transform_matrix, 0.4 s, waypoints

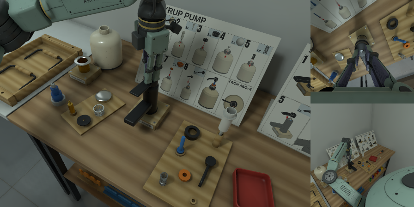R 775 -127 184, 0 0 -100, -36 -93 0, 16. Camera 384 -428 589, 56 39 -73, 62 -78 5
matrix: 0.932 -0.364 0.002 0.775 -0.364 -0.932 -0.002 -0.127 0.002 0.001 -1.000 0.184; gripper: 0.016

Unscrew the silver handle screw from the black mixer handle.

matrix: 0.927 -0.375 0.001 0.775 -0.375 -0.927 0.000 -0.127 0.001 0.000 -1.000 0.184; gripper: 0.000
